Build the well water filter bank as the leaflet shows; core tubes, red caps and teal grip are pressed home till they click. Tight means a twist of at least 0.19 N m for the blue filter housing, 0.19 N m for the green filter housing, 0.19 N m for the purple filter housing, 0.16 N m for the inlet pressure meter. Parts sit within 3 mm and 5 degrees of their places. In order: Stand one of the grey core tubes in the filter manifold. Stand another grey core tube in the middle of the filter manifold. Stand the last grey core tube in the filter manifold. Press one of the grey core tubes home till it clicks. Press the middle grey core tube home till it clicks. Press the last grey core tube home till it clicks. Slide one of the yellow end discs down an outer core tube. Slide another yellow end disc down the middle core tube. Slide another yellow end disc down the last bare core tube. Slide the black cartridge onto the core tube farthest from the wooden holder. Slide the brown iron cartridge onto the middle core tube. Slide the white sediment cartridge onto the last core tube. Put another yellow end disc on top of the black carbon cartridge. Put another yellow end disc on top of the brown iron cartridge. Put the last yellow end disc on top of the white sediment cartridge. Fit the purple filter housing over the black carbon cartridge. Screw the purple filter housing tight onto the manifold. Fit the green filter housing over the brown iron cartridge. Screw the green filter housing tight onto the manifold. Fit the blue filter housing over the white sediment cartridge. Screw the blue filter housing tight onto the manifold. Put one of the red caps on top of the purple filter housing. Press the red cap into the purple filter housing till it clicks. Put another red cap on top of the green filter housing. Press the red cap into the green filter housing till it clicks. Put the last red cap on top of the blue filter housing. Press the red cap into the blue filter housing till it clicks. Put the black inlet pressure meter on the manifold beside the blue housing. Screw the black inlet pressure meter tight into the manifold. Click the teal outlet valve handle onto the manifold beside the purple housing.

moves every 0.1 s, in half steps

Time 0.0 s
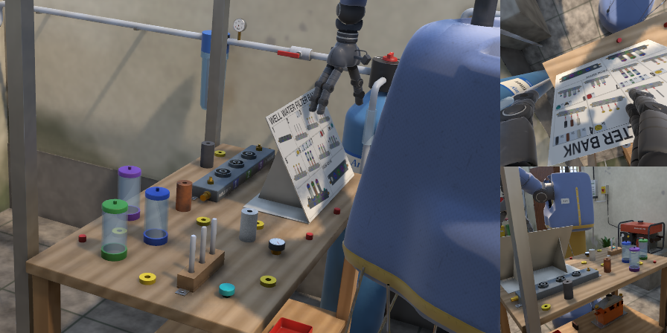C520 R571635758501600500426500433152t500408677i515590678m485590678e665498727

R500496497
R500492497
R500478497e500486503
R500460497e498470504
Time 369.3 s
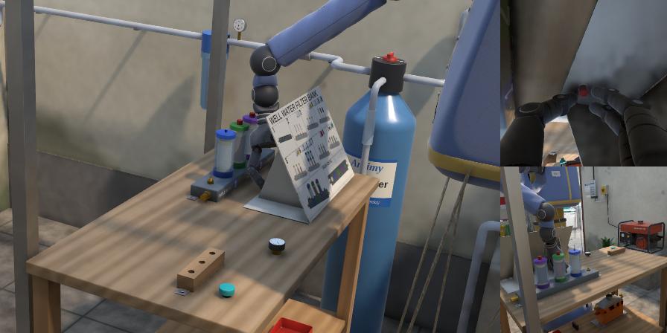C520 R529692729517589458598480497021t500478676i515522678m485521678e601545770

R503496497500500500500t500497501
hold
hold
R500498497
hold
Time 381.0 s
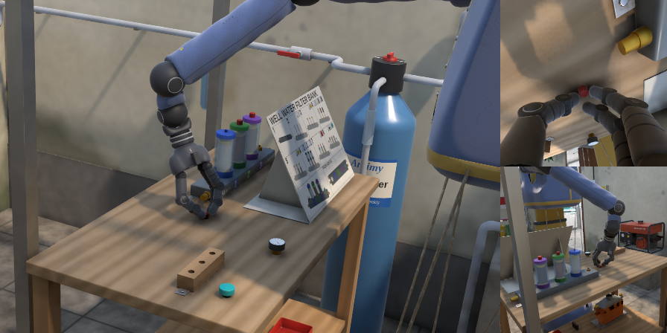C520 R485693682540589478579479557010t500482676i515519678m485509676e536548722

Rt500493500i500507500m500513501
Rt500493500i500505500m500513501
Rt500493501m500511501
Rt500494501m500506501
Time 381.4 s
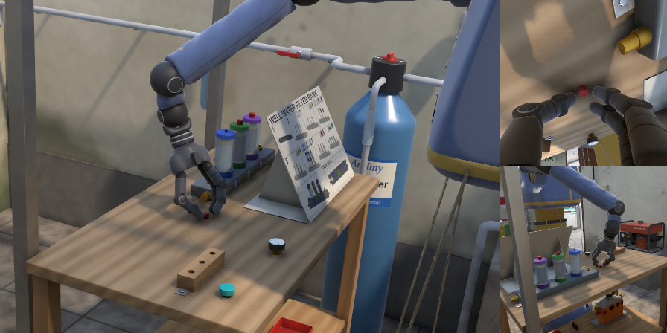C520 R485693682540589478579479557025t500476675i515524678m485522677e536547722

Rt500494502m500503501
hold
Rt500495502
R502494496t500495502
R502488496t500495502
R501478499
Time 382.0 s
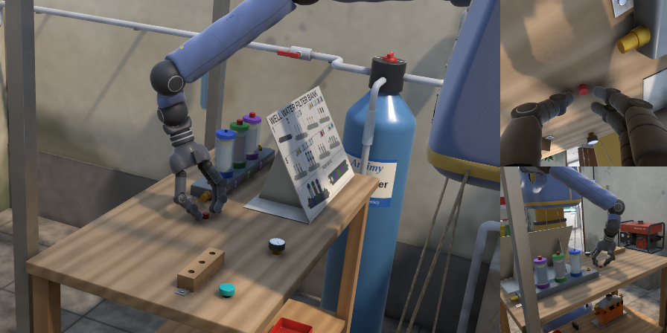C520 R485692682540589478579479557031t500471677i515524678m485524678e536547723

R501464499t500502499
R503456497t500503499
R503456497t500503499
R500462497
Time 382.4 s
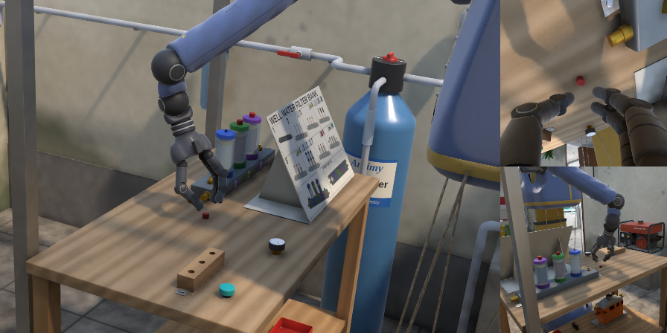C520 R485685682540589478579479557029t500472677i515524678m485524678e537542725

R500470497t500501500
R502482496t500501500
hold
hold
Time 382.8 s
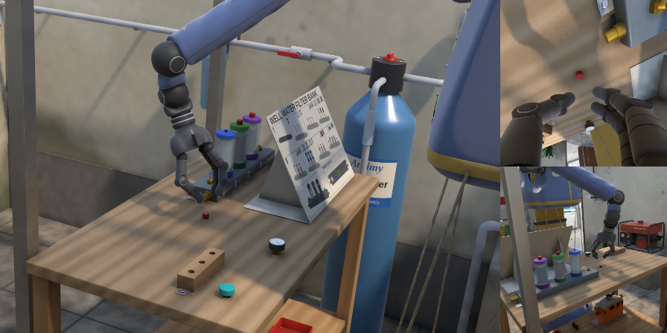C520 R485680682540589478579479557028t500474677i515524678m485524678e538539726

hold
Rt500496502i500504502m500505502
Rt500479506i500521506m500522506
Rt500460506i500539505m500542505
Rt500445500i500556500m500557499
